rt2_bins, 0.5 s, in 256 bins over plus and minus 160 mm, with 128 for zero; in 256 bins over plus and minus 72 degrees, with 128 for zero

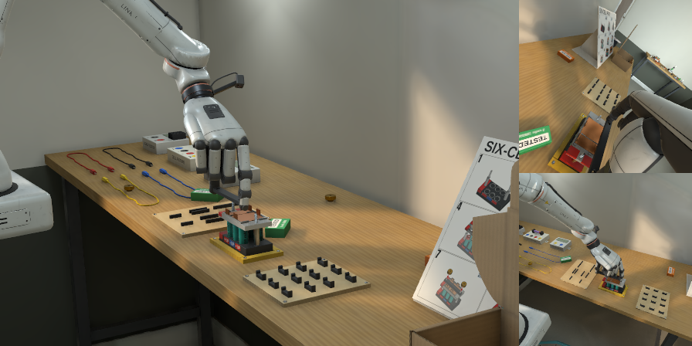R 496 -264 117, 0 1 -100, -8 -100 -1, 80, tips 21 -2 177, 22 134 179, 9 64 89, -14 60 80, -31 59 73. Camera -331 -1728 567, 51 83 -24, 85 -53 -3

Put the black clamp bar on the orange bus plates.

0 129 111 120 128 128 129 133 128 128 128 128 127 128 128 128 128 128 129 128 128 128 128
